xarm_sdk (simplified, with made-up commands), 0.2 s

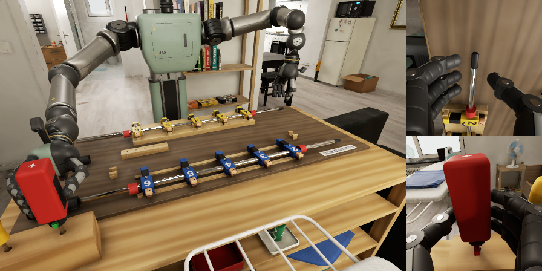R 888 -412 157, 99 6 -9, 6 -100 -1, 40, tips 0 -31 145, 23 27 147, 0 27 147, -23 27 147. L 461 434 110, 0 -7 -100, 100 -2 0, 34, tips 0 27 145, 23 -25 146, 0 -25 147, -23 -25 146. Base. Camera 1250 -247 424, -83 29 -47, 34 94 -2
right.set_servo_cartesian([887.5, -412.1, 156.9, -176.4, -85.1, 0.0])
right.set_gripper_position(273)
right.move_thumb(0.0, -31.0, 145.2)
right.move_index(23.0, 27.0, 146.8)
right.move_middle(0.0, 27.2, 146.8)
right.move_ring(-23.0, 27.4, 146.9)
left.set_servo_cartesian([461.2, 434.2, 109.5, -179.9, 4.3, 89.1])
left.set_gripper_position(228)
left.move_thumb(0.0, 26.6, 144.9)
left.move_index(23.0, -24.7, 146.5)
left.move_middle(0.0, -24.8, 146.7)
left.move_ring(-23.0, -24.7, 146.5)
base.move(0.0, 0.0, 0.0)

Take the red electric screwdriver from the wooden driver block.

right.set_servo_cartesian([887.5, -412.0, 157.4, -176.3, -85.1, -0.2])
right.set_gripper_position(156)
right.move_thumb(0.0, -14.1, 140.0)
right.move_index(23.0, 18.0, 144.5)
right.move_middle(0.0, 17.9, 144.5)
right.move_ring(-23.0, 18.1, 144.7)
left.set_servo_cartesian([461.2, 434.0, 109.7, -179.9, 4.3, 89.1])
left.set_gripper_position(229)
left.move_index(23.0, -25.5, 146.4)
left.move_middle(0.0, -25.7, 146.6)
left.move_ring(-23.0, -25.5, 146.4)
base.move(0.0, 0.1, 0.0)
